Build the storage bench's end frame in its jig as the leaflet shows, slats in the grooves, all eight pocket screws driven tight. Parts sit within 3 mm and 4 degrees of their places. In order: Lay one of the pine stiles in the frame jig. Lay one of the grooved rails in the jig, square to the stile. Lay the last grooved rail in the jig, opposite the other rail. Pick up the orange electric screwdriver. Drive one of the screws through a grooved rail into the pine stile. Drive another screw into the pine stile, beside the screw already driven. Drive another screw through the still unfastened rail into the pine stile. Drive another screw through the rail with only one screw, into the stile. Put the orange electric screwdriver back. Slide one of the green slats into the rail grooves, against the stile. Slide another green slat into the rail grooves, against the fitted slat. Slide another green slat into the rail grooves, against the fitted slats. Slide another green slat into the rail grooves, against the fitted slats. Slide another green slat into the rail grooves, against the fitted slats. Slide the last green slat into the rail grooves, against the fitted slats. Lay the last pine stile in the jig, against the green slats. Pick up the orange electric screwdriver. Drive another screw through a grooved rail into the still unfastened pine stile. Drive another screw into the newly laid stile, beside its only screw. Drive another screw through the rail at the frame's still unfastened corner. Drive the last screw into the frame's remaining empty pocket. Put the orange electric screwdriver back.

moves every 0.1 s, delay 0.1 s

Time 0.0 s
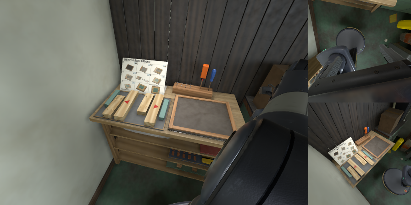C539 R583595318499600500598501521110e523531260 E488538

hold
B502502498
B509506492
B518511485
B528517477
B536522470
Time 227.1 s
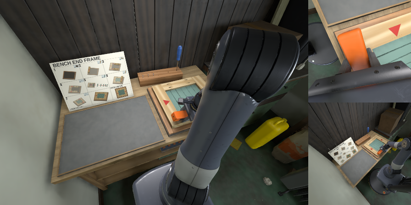C549 R535651355467593517474473593042e535530297 E480549

hold
hold
hold
hold
hold
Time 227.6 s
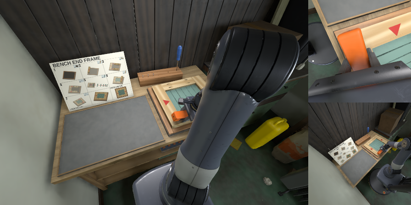C549 R536651355467593518474473593042e535530297 E480549

hold
R506499503
R507500504
hold
hold
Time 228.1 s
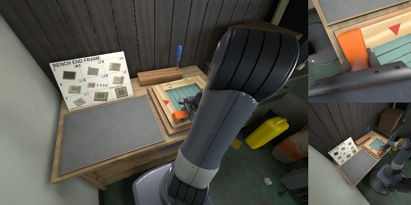C549 R536651355467593517474473593042e535530297 E480549

R507499504
hold
R507500504
hold
hold
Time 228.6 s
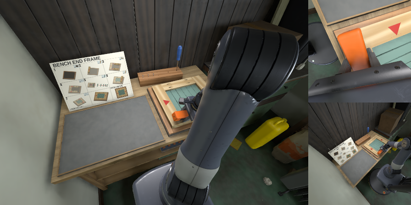C549 R536651356467593517474473593042e536531297 E480549

R507500504
hold
R507499504
R507499504
R507500504
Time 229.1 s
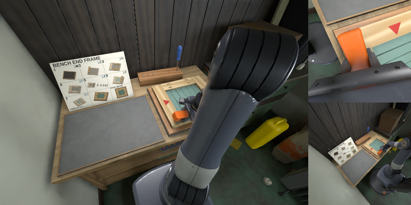C549 R537651356467593517474473593042e536531298 E480549

hold
R507500504
hold
R507500504
hold
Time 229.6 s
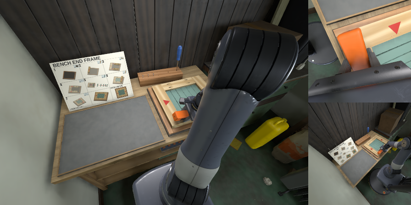C549 R537651356467593517474473593042e536531298 E480549

R507500504
hold
R508500504
hold
hold
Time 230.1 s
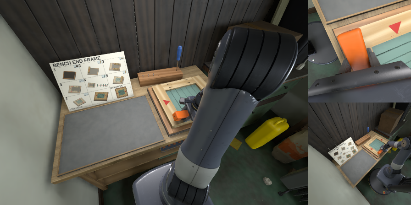C549 R537651356467593517474474593042e536531298 E480549

hold
R508500505
R509500505
hold
hold
hold
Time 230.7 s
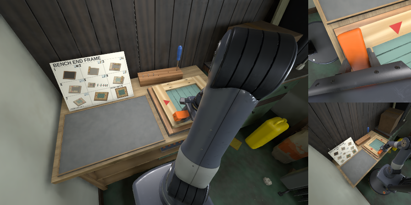C549 R538651356467593516473475593042e537531299 E480549

hold
R502497503
R495494500
R484492495
R475490491
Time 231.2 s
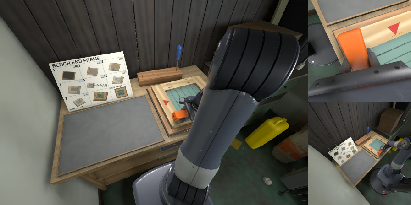C549 R535650355466592518475473593042e535531297 E480549

R470487491500500500500
R468484496500501503500
R470479511501503507500
R475473528501506511500
R477467540501508516500
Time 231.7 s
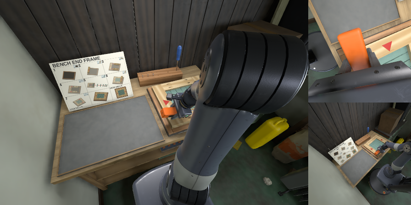C549 R519642356462590520480470593042e528528288 E480549

R478463546502509518500
R479461549502510518500
R480460551502510519500
R483459553502510520500
R485459553502511521500
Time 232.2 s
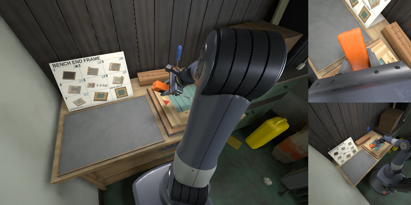C549 R507622382439573531507466594042e529530295 E480549

R488459554502512522500
R490459555503512522500
R493459556503512523500
R496461556503513524500
R498465558503514525500
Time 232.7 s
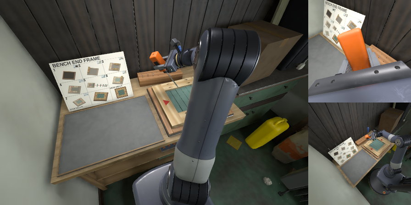C549 R501600411424544548539473588042e531534309 E480549

R497470560503514526500
R492482560502512522500
R487491560502511519500
R485498556502509517500
R487502549502508514500
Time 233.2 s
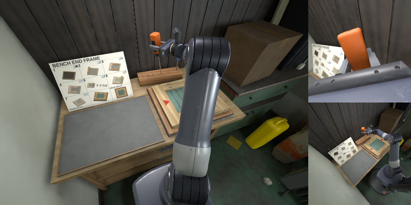C549 R495590444425511566565492576042e531546328 E480549

R491508535501506510500
R495511518501504506500
R500507507
R501502502
hold
